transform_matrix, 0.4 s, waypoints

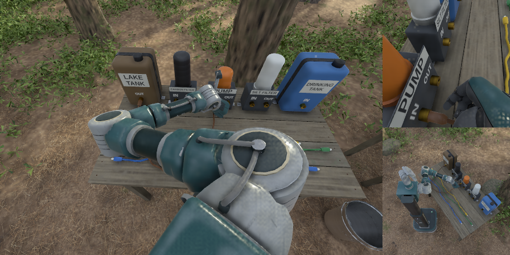R 313 -542 892, 56 -36 -74, -80 -48 -37, 19, tips 14 23 124, 15 72 126, 6 43 73, -10 40 64, -22 39 57. Base. Head -53 56. Camera 96 -60 1461, 34 -45 -83, -80 -60 0
matrix: 0.220 -0.798 0.561 0.313 -0.801 -0.476 -0.363 -0.542 0.557 -0.369 -0.744 0.892; gripper: 0.019; thumb: 0.014 0.023 0.124; index: 0.015 0.072 0.126; middle: 0.006 0.043 0.073; ring: -0.010 0.040 0.064; little: -0.022 0.039 0.057
base: 0.000 0.000 0.000
head: -0.924 0.976

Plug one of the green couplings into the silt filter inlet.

matrix: 0.129 -0.870 0.476 0.236 -0.821 -0.363 -0.440 -0.565 0.556 -0.335 -0.761 0.919; thumb: 0.014 0.023 0.125; index: 0.015 0.071 0.125; middle: 0.006 0.044 0.074; ring: -0.010 0.040 0.065; little: -0.021 0.039 0.059
